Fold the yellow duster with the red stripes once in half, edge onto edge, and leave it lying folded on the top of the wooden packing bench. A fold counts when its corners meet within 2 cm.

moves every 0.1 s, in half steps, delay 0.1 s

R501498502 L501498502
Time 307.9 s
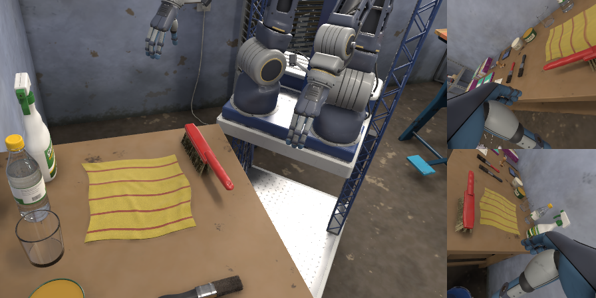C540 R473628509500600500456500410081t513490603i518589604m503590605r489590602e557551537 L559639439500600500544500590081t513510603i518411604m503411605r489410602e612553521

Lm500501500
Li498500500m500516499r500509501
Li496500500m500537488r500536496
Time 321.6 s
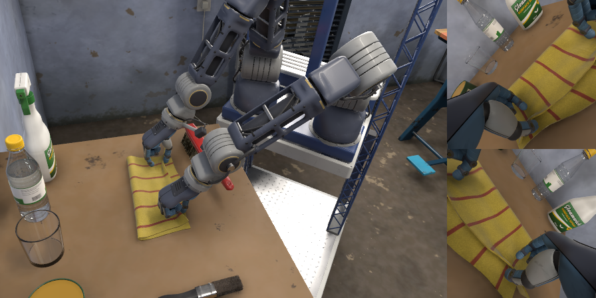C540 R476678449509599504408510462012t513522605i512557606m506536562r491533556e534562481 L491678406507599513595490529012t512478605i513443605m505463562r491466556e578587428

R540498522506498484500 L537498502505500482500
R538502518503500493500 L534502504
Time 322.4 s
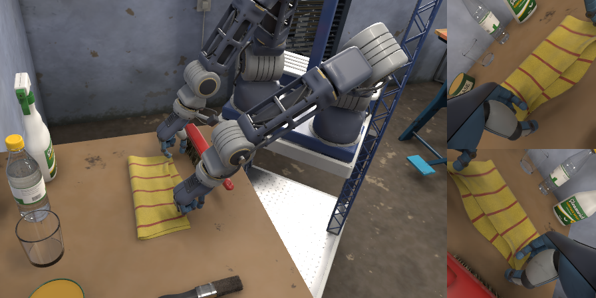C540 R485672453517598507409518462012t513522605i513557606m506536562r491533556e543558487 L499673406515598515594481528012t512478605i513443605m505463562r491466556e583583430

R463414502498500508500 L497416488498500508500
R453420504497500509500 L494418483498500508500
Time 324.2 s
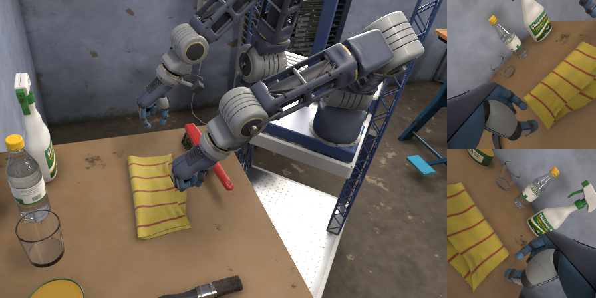C540 R473651454509599504408510461012t513522605i513556606m506536562r491533556e549555496 L497651402507599513595489529012t512478605i513443605m505463562r491466556e590578432

done
